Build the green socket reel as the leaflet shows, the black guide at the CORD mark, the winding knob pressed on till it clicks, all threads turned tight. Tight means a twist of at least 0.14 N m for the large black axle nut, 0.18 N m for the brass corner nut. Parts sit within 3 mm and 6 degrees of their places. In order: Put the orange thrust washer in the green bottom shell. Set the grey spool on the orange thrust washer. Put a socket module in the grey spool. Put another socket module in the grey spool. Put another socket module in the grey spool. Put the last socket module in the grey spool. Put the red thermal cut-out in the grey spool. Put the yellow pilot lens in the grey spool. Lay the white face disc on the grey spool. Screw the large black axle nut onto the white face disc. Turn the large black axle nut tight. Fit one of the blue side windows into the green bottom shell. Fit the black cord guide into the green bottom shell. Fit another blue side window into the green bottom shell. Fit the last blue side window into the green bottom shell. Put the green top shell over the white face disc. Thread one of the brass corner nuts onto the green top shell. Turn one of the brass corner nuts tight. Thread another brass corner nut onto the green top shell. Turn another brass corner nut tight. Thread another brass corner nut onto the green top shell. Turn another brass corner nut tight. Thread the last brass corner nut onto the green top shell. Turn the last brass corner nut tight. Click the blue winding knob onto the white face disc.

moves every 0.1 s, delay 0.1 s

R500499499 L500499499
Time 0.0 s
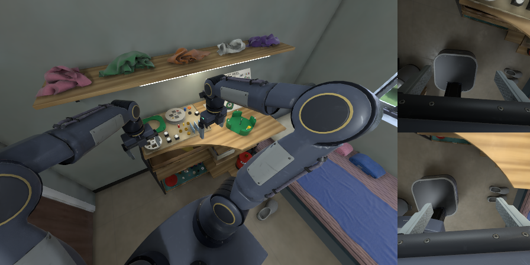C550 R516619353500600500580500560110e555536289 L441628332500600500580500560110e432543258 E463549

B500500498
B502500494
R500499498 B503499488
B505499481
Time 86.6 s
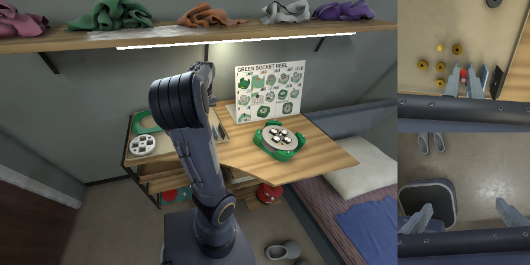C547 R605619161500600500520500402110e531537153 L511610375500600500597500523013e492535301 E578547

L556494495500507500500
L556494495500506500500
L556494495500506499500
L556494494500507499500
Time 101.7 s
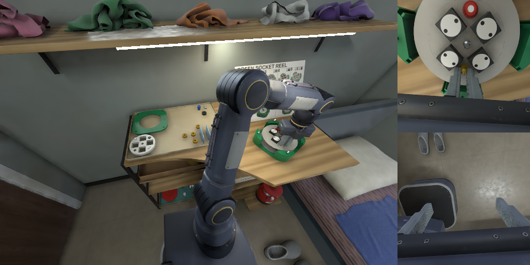C547 R605620161500600500520500402110e531537153 L596620341500600500599500488010e525539317 E578547

hold
hold
hold
hold
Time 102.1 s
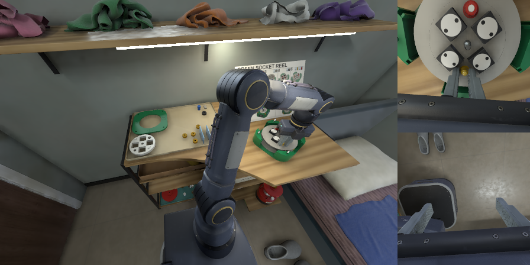C547 R605620161500600500520500402110e531537153 L596620341500600500599500488015e525539317 E578547

hold
L499492500500500500500
L497482501500500500539
L488473502500499500500
L476471504
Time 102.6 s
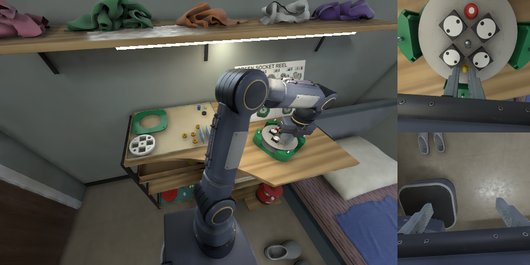C547 R605620161500600500520500402110e531537153 L594615342500600500599500488015e522539316 E578547

L460480507500498500500
L449493509500497500500
L443502510500496500500
L444503510500496500500
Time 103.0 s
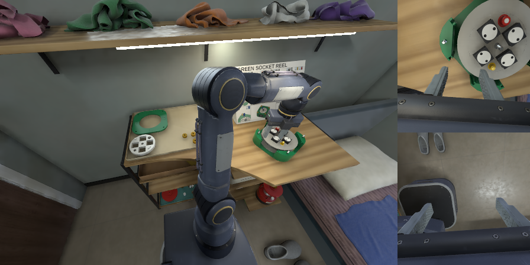C547 R605620161500600500520500402110e531537153 L576610345500600500600500492054e507536311 E578547

L443502511500496500500
L444502511500497501500
L444502511500497501500
L443502511500497501500
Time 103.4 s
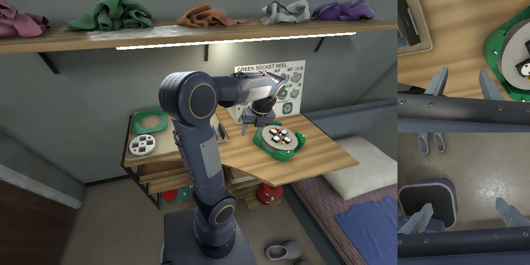C547 R605620161500600500520500402110e531537153 L555611349500600500600500496054e495536305 E578547

L443502510500496500500
L445502509500496500500
L444502508500496501500
L444502506500497501500
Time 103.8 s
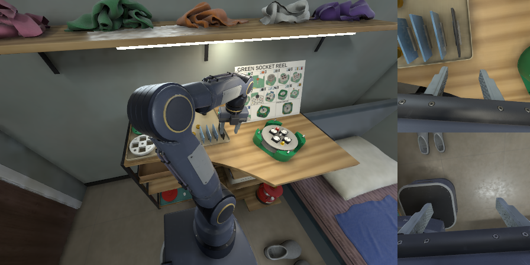C547 R605620161500600500520500402110e531537153 L529612354501600500600499502054e483537293 E578547

L442502504500497501500
L443502503500497500500
L443503501500496500500e485507481
L443503499500496501500e485507482
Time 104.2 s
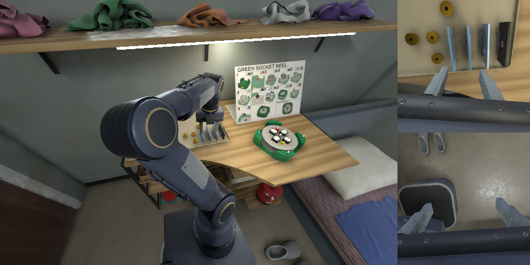C547 R605619161500600500520500402110e531537153 L505613355501600500600499507054e476539284 E578547

L444502497500496501500
L444502496500497501500
L443502495500497501500
L444502494500497501500
